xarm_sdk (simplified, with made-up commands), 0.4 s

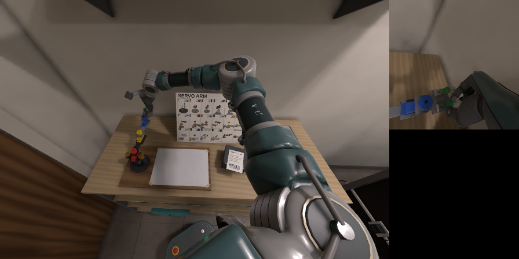R 712 -89 217, -1 0 -100, 98 22 -1, 3, tips 15 33 124, 16 58 125, 7 45 63, -11 43 56, -22 42 51. Base. Head -29 50. Camera 122 -41 685, 56 -31 -77, -49 -87 0
arm.set_servo_cartesian([712.2, -88.6, 216.6, -179.6, -0.1, 102.6])
arm.set_gripper_position(27)
arm.move_thumb(15.3, 33.4, 123.7)
arm.move_index(15.8, 58.1, 125.5)
arm.move_middle(6.7, 44.6, 63.0)
arm.move_ring(-10.5, 43.4, 55.7)
arm.move_little(-22.1, 41.8, 51.1)
base.move(0.0, 0.0, 0.0)
head.move(-29.1, 49.9)

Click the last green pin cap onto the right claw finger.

arm.set_servo_cartesian([712.1, -88.6, 216.4, -179.6, -0.1, 102.6])
arm.set_gripper_position(54)
arm.move_thumb(15.5, 30.7, 124.1)
arm.move_index(15.7, 60.9, 125.7)
arm.move_middle(6.6, 44.1, 63.6)
arm.move_ring(-10.3, 42.8, 55.7)
arm.move_little(-21.5, 41.4, 51.1)
head.move(-29.0, 50.0)
